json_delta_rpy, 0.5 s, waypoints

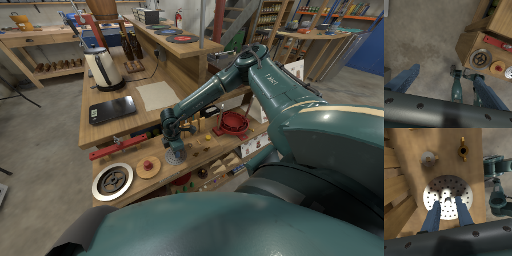R 410 -174 49, 0 0 -100, -99 10 0, 30. L 482 332 408, 0 0 -100, 0 -100 0, 110. Base. Head -35 46. Camera 95 -46 558, 56 -40 -72, -58 -82 0

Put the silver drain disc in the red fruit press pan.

{"right": {"position": {"x": -0.2, "y": -0.2, "z": -10.5}, "rotation": {"roll": 0.0, "pitch": 0.0, "yaw": -0.4}, "grip": 0.00}, "left": {"position": {"x": -0.2, "y": 0.1, "z": 0.1}}, "base": {"forward": -0.3, "left": -0.2, "turn_left": 0.0}}
